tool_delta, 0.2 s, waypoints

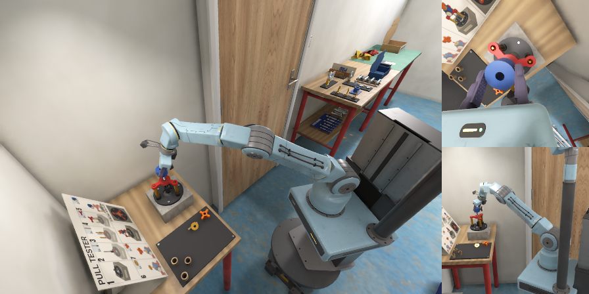R -277 628 601, -44 89 -10, -21 0 98, 47. Base. Camera 870, -1 66 75, 100 2 0

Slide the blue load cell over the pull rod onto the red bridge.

R495500508501501500490 B500500500
